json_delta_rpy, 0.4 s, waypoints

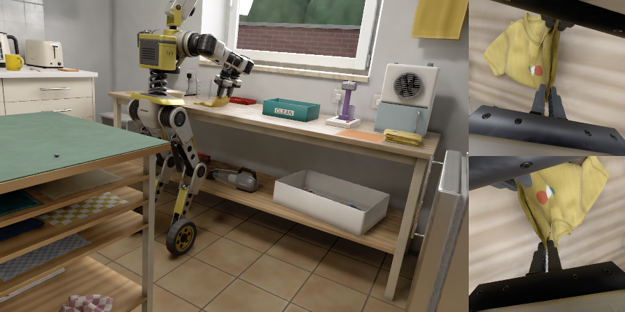R 545 -21 856, 1 26 -97, 5 96 26, 6. L 434 -27 855, 1 27 -96, -5 -96 -27, 8. Base. Camera -1353 -1382 1121, 80 54 -28, 58 -81 8

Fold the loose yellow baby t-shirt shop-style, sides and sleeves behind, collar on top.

{"right": {"position": {"x": 2.3, "y": -40.2, "z": -44.0}, "rotation": {"roll": -2.0, "pitch": -0.1, "yaw": 0.3}, "grip": 0.04}, "left": {"position": {"x": 2.4, "y": -39.3, "z": -43.3}, "rotation": {"roll": -2.2, "pitch": 0.0, "yaw": 0.2}}, "base": {"forward": -0.2, "left": 0.0, "turn_left": 0.0}}
